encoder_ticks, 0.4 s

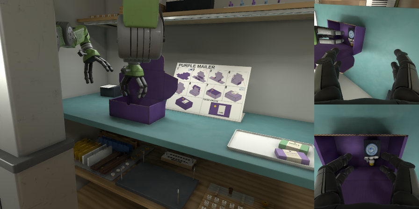R joints -37 12 60 31 45 -127 -9, 496 113 114, 1 2 -100, -2 100 2, 69, tips 19 -42 146, 18 42 146, -18 42 146, -18 -42 146. L joints 33 9 79 14 96 -158 -35, 504 347 189, -1 -50 -87, -17 85 -49, 126, tips 18 74 147, 18 -73 146, -18 -74 146, -18 74 146. Torso joints 792. Base. Camera -310 -454 320, 85 46 -25, 48 -88 3
1632,2182,2731,2399,2564,607,1940,69,19,-42,146,18,42,146,-18,42,146,-18,-42,146,2422,2155,2942,2206,3146,250,1646,126,18,74,147,18,-73,146,-18,-74,146,-18,74,146,792,0,0,2048

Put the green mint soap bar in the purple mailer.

1764,1994,2883,2495,2647,475,1745,69,19,-42,146,18,42,146,-18,42,146,-18,-43,146,2422,2155,2941,2207,3145,251,1646,126,18,74,147,18,-73,147,-18,-73,147,-18,74,146,792,0,0,2048
